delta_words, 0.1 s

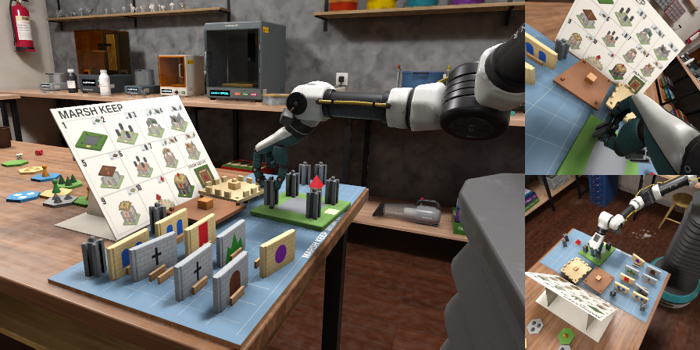R 20 270 893, 1 100 0, -85 1 52, 19, tips 15 29 124, 24 63 125, 6 63 125, -10 43 56, -22 42 51. Base. Camera 357, 0 27 96, 100 0 0

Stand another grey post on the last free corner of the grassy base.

R right 1 down 5 close 15t501514496i499494498m500493497r500500500l501499501 B500500500
